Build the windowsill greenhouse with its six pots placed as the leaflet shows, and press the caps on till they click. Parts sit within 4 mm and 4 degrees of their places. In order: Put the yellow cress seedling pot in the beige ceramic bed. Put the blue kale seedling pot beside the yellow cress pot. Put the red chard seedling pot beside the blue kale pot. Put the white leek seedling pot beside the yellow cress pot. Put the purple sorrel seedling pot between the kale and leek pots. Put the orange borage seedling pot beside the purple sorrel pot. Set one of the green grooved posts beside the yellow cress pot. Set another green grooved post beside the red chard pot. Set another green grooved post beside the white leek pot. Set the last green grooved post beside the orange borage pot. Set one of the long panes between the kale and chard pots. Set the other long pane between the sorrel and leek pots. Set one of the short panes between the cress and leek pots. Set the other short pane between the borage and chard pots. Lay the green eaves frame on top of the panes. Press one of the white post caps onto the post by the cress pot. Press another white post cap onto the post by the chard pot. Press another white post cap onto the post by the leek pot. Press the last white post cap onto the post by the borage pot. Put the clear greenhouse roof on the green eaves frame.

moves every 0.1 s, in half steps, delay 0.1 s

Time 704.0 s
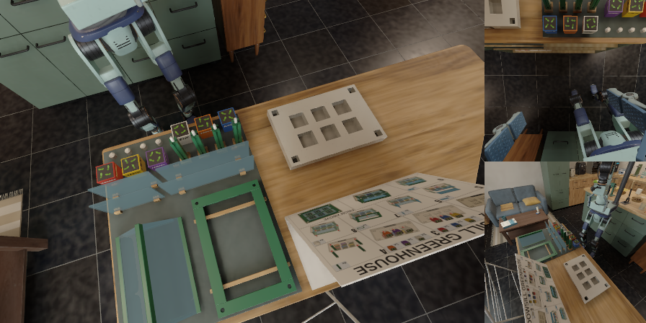C568 R455586394501600500416500446138e389488443

hold
B501501499
B505505497
B509509494
B514514492
B519519489
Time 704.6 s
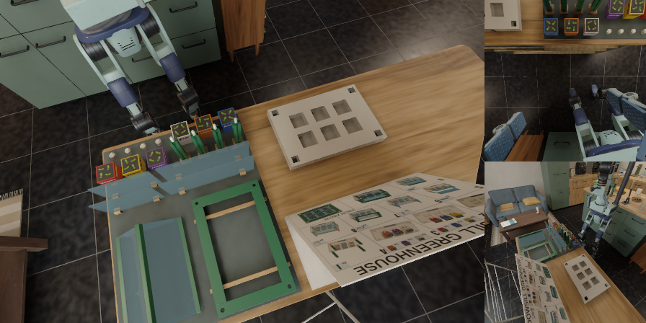C568 R459586392501600500415501448138e393488442

B523523486
B526525484
B529528483
B532532481
B534534479
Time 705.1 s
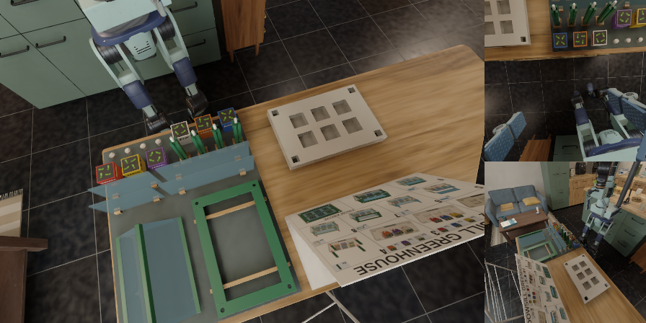C568 R475586381501600500412501453138e413488435

B535534478
B537535478
B537535478
B537536478
B535535478
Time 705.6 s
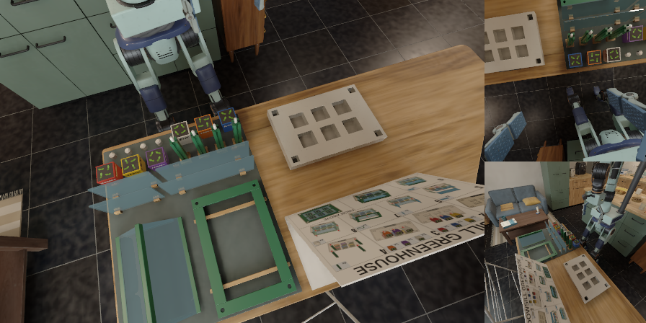C568 R496587365501600500408501461138e438488424

B534534479
B532531481
B529528482
B526526484
B523523486
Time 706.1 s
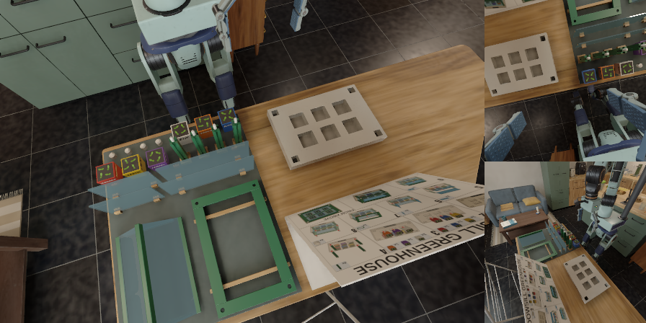C568 R512587350501600500405501468138e459488414

B519519488
B515514491
B510510494
B506506497
hold
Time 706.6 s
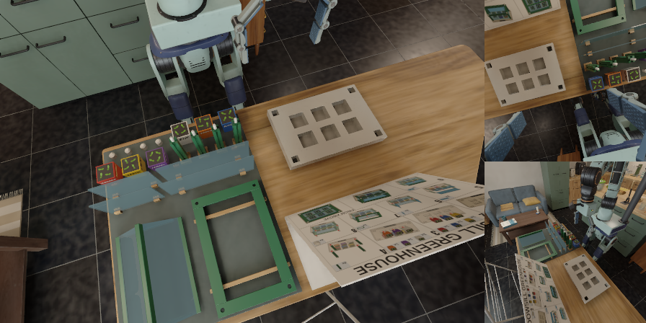C568 R519587344500600500404500471138e467488408

hold
hold
hold
hold
R481506495500500500497
R460514487500500500490
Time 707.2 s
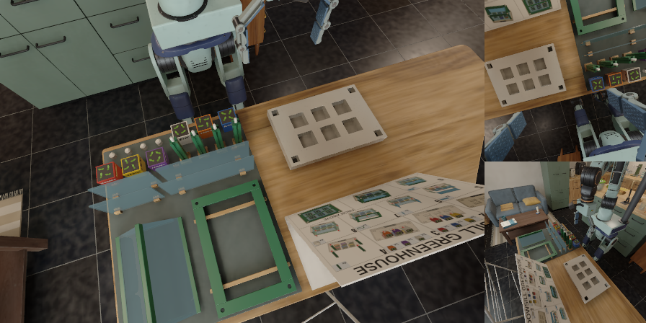C568 R518587344501600500404500471138e467488409

R435522479
R418526472500500500492
R404530469
R402532469500500500489
R400534467
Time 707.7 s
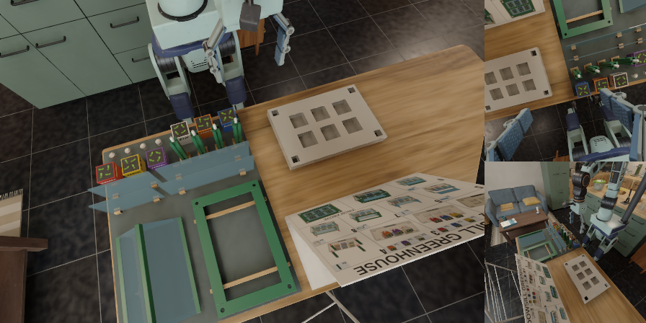C568 R497594337501600500404501471119e462487408

R402532467500500502487
R402532469
R402532467498500502487
R402532467
R402532469500500502487
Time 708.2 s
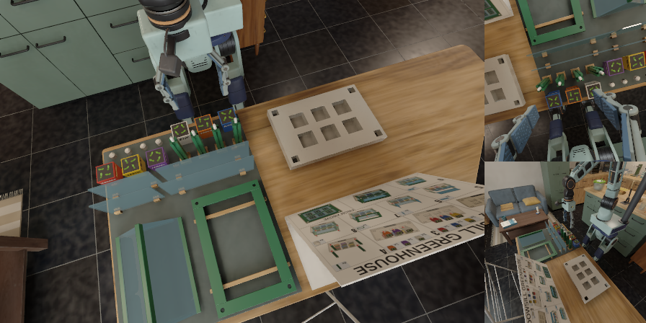C568 R470603327501600500404501470093e462488401

R400534468
R402534467500502502487
R402532467
R402534467498500502490
R400538468e489526437
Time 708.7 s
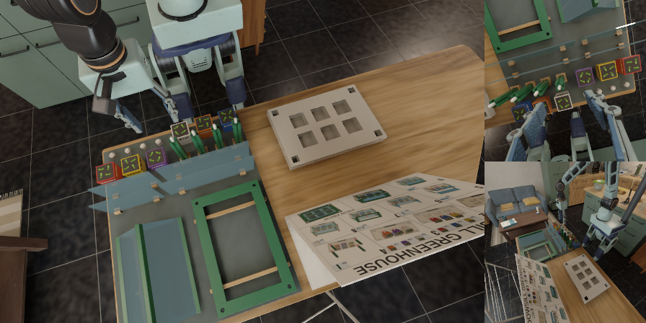C568 R443612318501600500404501471073e460493386

R404544469500500500493
R412554471
R419566474498500502497
R440578482
R462586487
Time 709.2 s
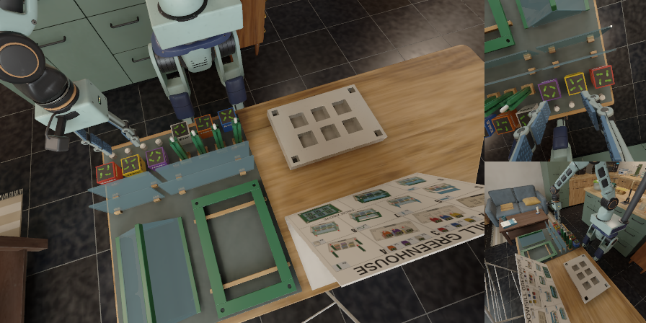C568 R418627310501600500404501471059e452504367

R483570493
R496546497
R502522500
hold
hold
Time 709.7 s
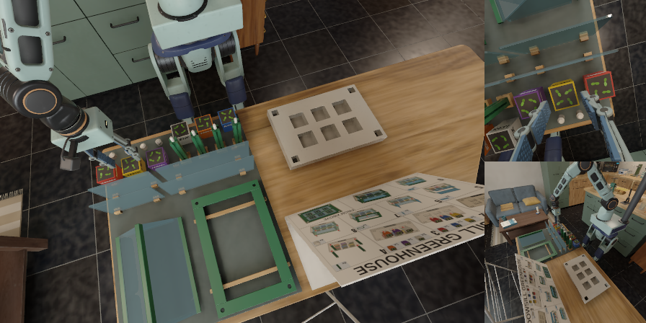C568 R415641309500600500404500471059e450510360

hold
R502512498
R503524496
R503534496
R500538498
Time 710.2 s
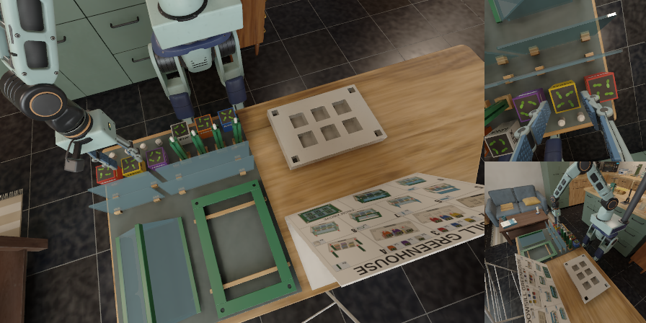C568 R415644309500600499404500471059e449512358

R500532500
R500522500
R500512500
hold
hold
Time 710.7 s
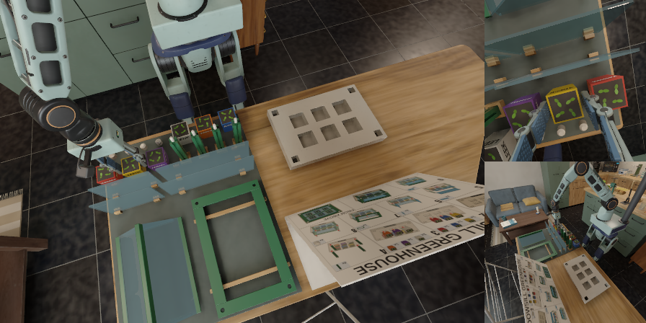C568 R415651308500600499404500471059e448515355

R502500500500500500484
hold
R500500500
hold
hold
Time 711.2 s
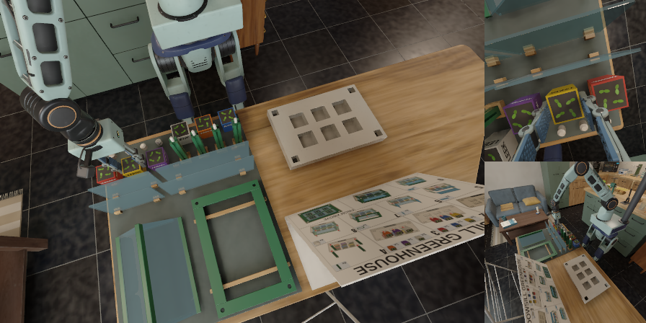C568 R415651308500600499404500471050e448515355

hold
R500500500500500500490
hold
hold
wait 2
R500480500
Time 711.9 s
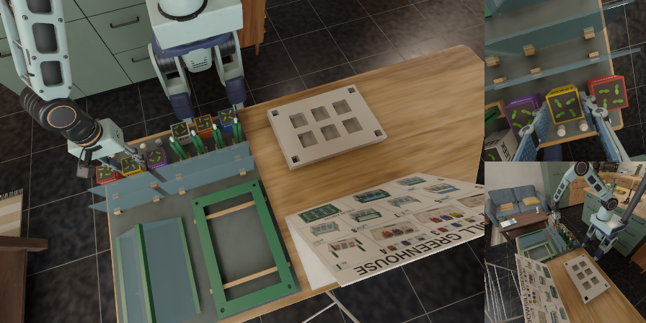C568 R415651308500600499404500471050e448515355

R500458500
R500430500
R500410500e523460543
R507398497
R517402495
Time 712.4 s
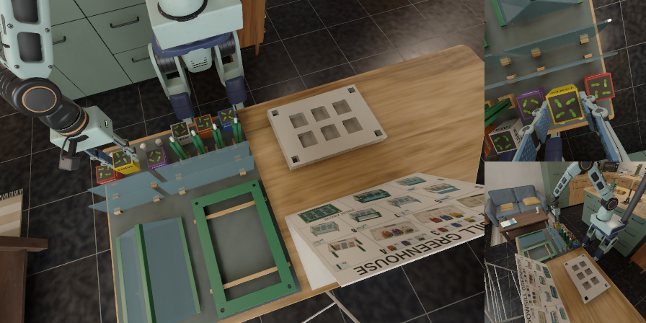C568 R416631308500600499404500471050e452505365

R539416488
R564436485
R585458480
R597478478
R603494481
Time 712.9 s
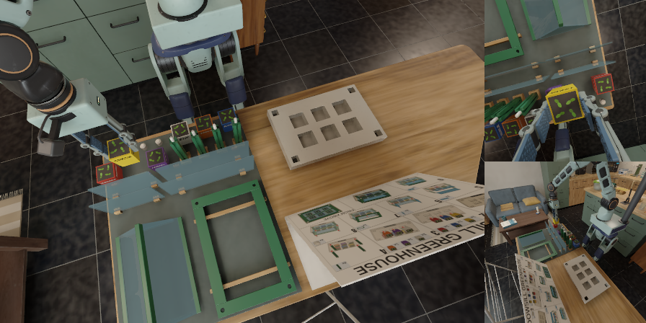C568 R431616305500600499404500471050e461499374

R609502482
R606504486
R605506490
R607506494
R604506498
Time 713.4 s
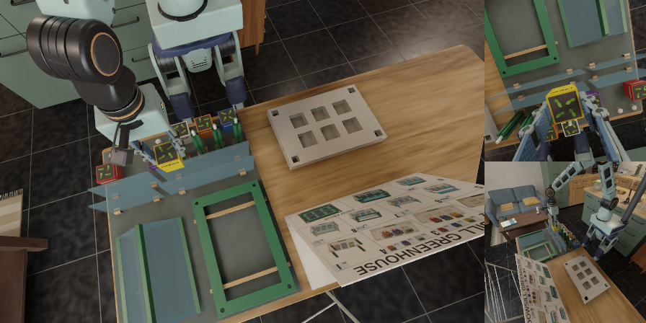C568 R461616301500600500404500471050e471500375

R605504502
R609504505e545510508
R606504506
R604506510
R603504514
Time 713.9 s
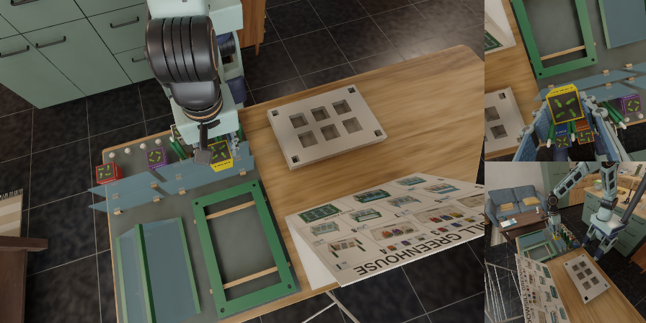C568 R490618302500600500404500471050e483503377

R606504520
R605506524
R603506526
R603504528
R600504532
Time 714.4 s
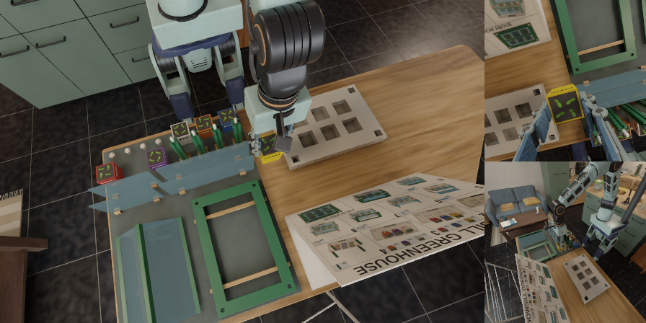C568 R519619308500600500404500471050e494507380

R599504535
R599506539
R598506541e545518522
R596504545
R597504549
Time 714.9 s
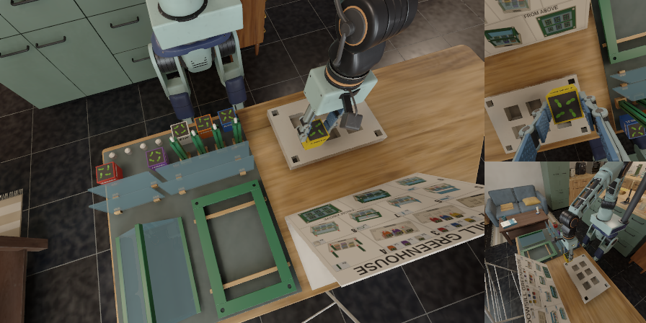C568 R547620319500600500404500471050e506512385

R591506550
R590510554
R590514556
R584530555
R572546551
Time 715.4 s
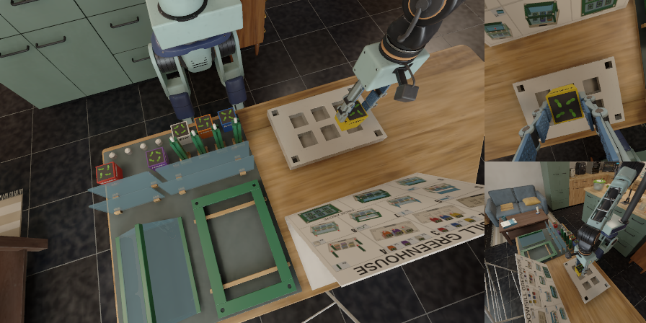C568 R572623334500600500404500471050e517519390

R556564540
R536572527
R516564513
R504546503
R498522500
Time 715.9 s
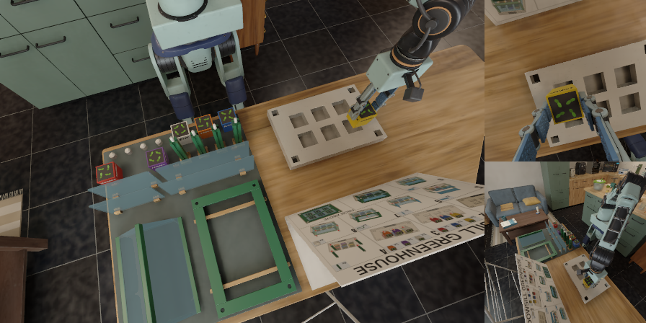C568 R583640341500600500404500471050e525529391

R498506500
hold
hold
R500510500
R500522500
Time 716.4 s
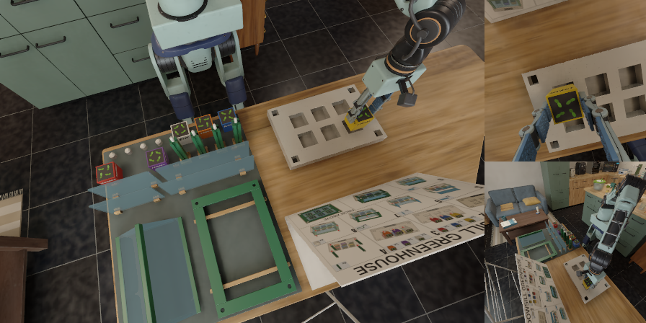C568 R583644341500600500404500471050e525529390

R500530500
R500530500
R500526500
R500518500
R500510500
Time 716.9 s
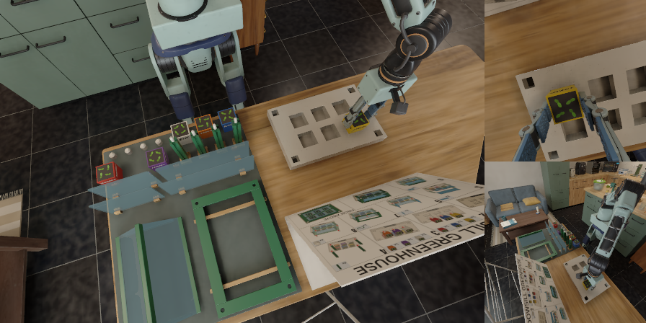C568 R583650341500600500404500471050e527533389

hold
hold
R500500500500500500510
R500500500500500500509
hold
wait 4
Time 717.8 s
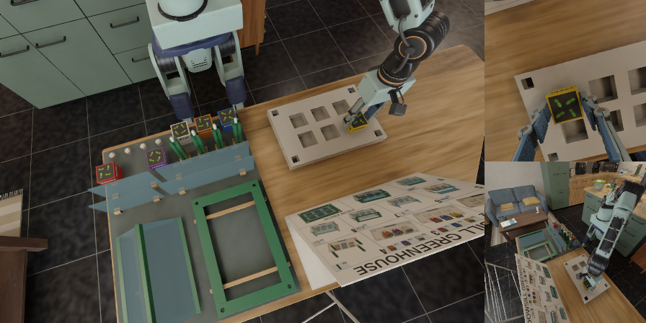C568 R583650341500600500404500471059e527533389

hold
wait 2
R500482500
R496462501e493478515
R484442501e482460519
R467432502
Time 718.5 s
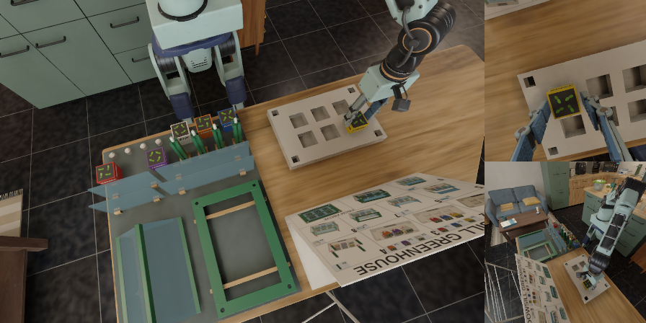C568 R580641342501600500404501471059e525528391

R441438502
R420454506
R405474508
R399490507
R398498505
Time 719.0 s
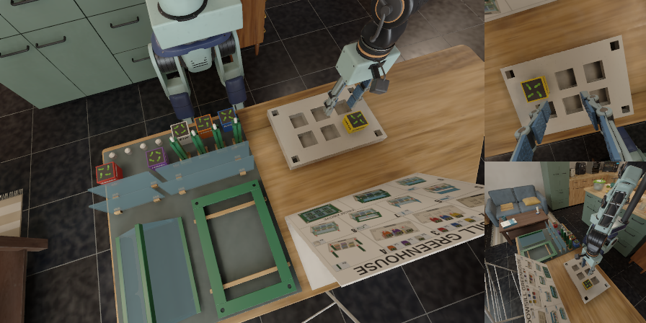C568 R559633343501600500404501471059e511511395

R397500507
R395502506
R399504507
R397504507
R399502507
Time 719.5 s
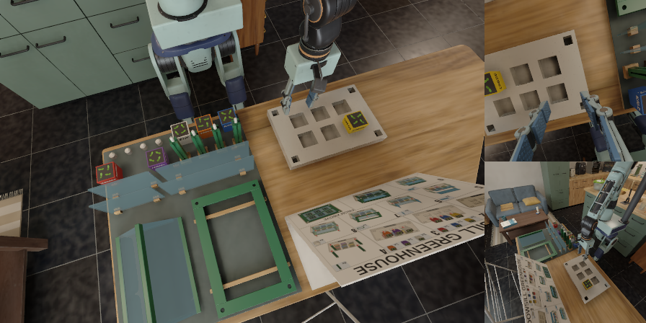C568 R531633345501600500404501471059e496500395

R397502507
R399502507
R399504507
R397506507
R399506507
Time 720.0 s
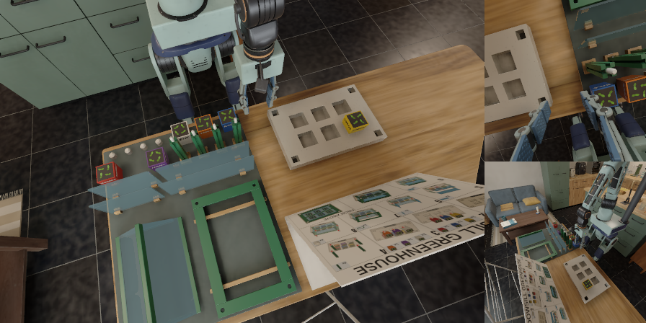C568 R503634347501600500404501471059e482494395

R406510506
R426514505e483498495
R451518504
R477522502
R492526501
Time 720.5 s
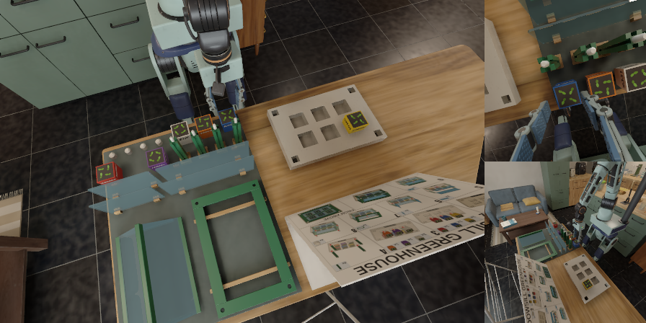C568 R485639348501600500404501471059e477494392

R500516500
hold
R500500500
hold
R500502498
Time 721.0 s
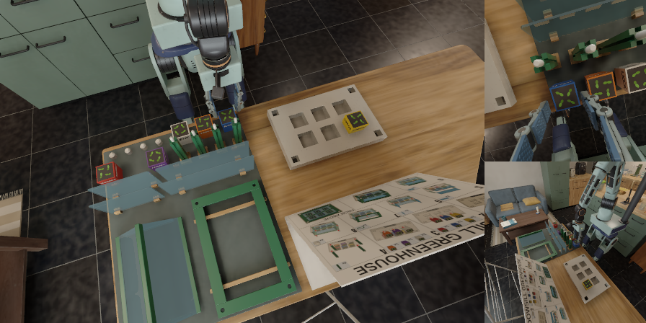C568 R485641348500600500404500471059e478495391

R500512498
R500524498
R500536498
R500540500
R500534500
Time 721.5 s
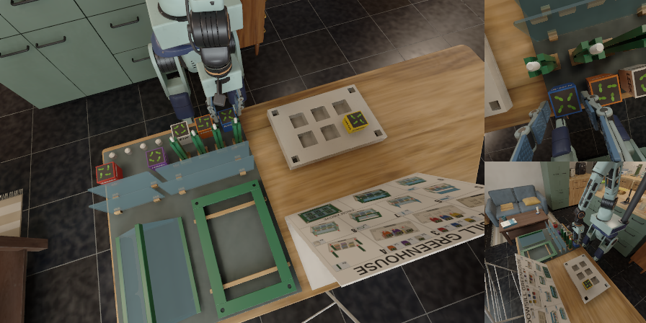C568 R485648348500600500404500471059e481499384

R500524500
R500512500
hold
hold
R500500502500500500484
hold
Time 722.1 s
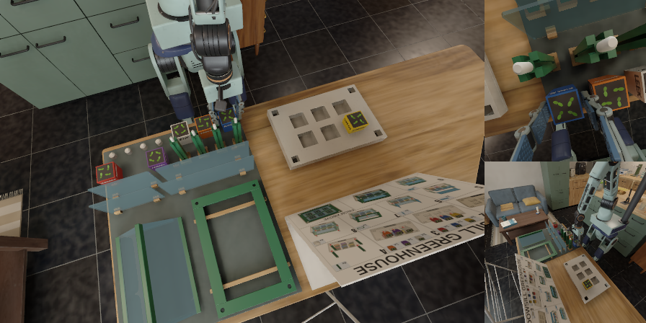C568 R485651348500600500404500471059e482500380

R500500500
hold
hold
hold
R500500500500500500490
hold
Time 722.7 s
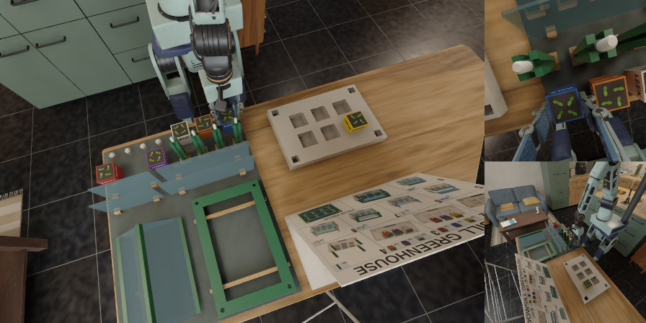C568 R485651348500600500404500471050e482500380

hold
hold
hold
R502486500
R506472499
R530468501
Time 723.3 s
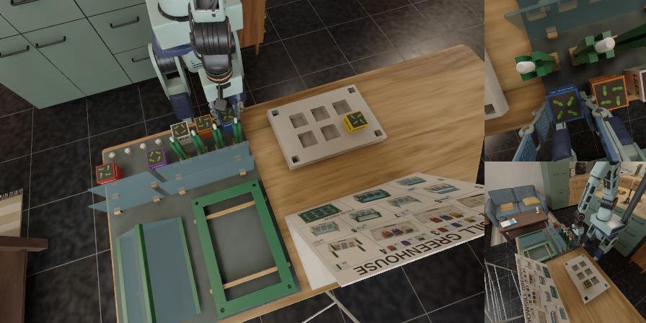C568 R486648348500600500404500471050e481499383

R557470502
R581474502
R595482502
R604486498
R607488494
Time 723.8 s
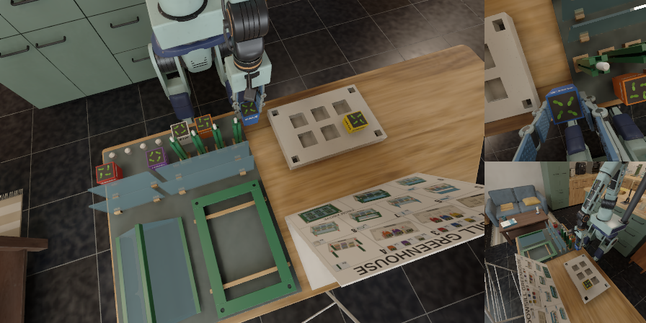C568 R508642348500600500404500471050e491499392

R603490491
R604490487
R604490486498500498500
R605490482e550530507
R601492477
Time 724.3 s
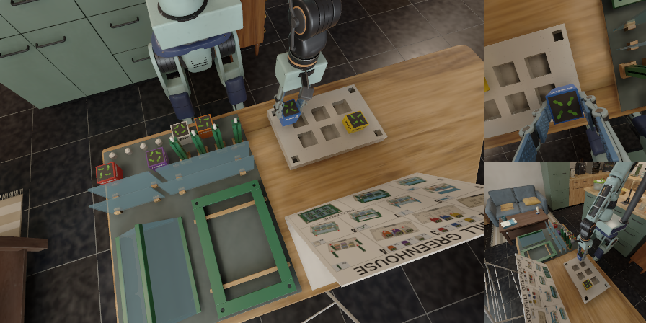C568 R537639344500600500404500471050e504506394

R602492473
R598494470
R595496470
R571504476
R548512482
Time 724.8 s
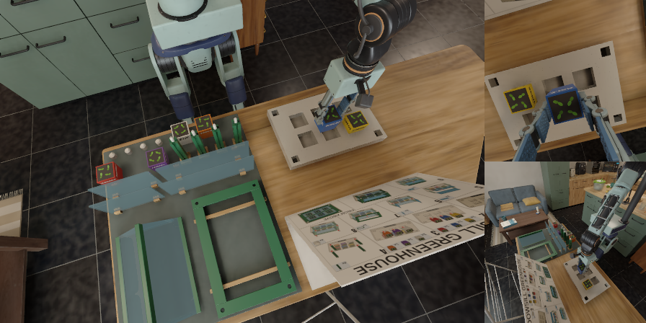C568 R562638337499600500404499471050e516518391

R524520490
R507524497
R500516500
hold
hold
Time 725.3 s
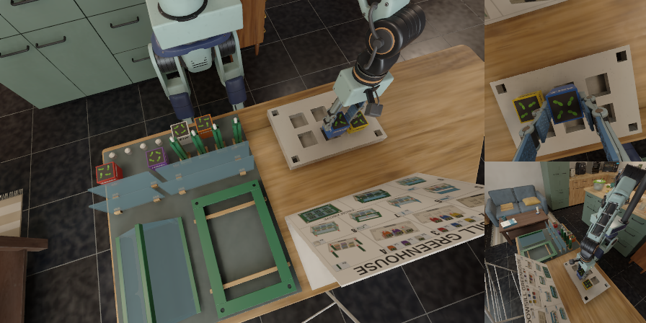C568 R565642336501600500404500471050e518521390

R498510500
R498522500502500500500
R500530500
R500528500
R500524500
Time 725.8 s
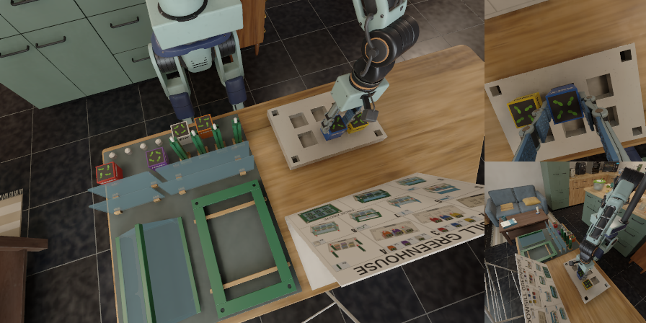C568 R565648336500600500404500471050e520524388

R500520502
R500510500
hold
hold
hold
R500500500500500500510
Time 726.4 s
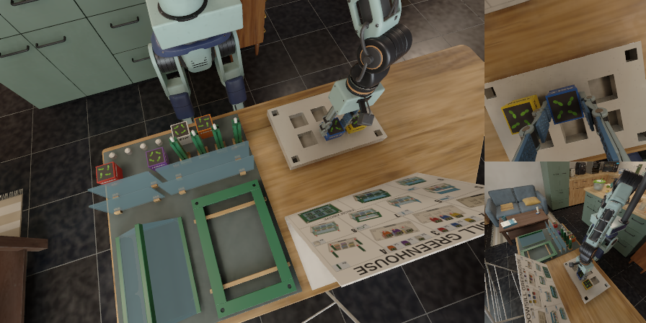C568 R565651336500600500404501471050e521526387

R500500500500500500509
hold
hold
hold
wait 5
R500482500
